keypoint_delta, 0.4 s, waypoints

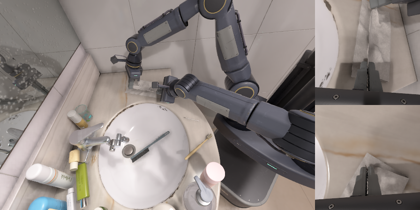R -186 503 532, -32 94 -11, -34 0 94, 2. L -35 503 479, -48 67 56, 22 -53 82, 2. Camera 1339, -7 78 62, 100 9 0

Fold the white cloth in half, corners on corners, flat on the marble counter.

R498514495499500504502500496 L499508498498503496500499504
